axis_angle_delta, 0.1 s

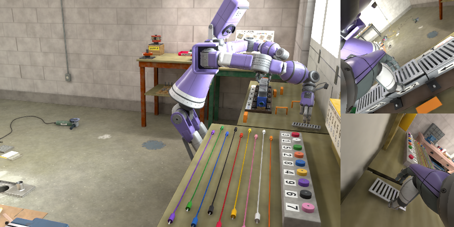R 611 -305 941, 0 0 -100, -17 -99 0, 67, tips 15 5 124, 24 87 125, 7 88 125, -10 40 66. L 365 294 1000, -1 0 -100, 100 1 -1, 47, tips 16 -15 124, 25 -77 125, 6 -78 125, -10 -43 56. Base. Camera 400 -2085 1499, -28 91 -31, 96 29 0

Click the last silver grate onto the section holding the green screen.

right position: 0.0 0.0 -0.8; rotation: -0.09 -0.12 0.99 0.1; gripper: 6.8; thumb: 0.0 0.0 0.0; index: 0.0 0.0 0.0; middle: 0.0 0.1 0.0; ring: 0.0 0.0 0.0
left position: 0.1 0.0 -0.2; rotation: 0.22 0.08 0.97 0.1; gripper: 3.3; thumb: 0.3 -3.5 -0.9; index: -0.2 1.8 -0.3; middle: -0.1 1.8 -0.5; ring: 0.0 0.0 0.0
base: 0.0 0.0 0.0
